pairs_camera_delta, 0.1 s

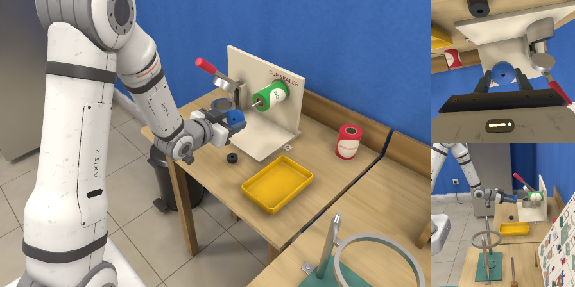R 48 -65 913, 64 -27 72, -73 -51 46, 53. Base. Camera 697, -6 -74 -67

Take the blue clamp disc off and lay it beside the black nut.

position x=-18 y=+16 z=+6 rotation rx=-8.0 ry=-11.5 rz=+8.8 grip=-10 | base forward=+0 left=+0 turn_left=+0.0
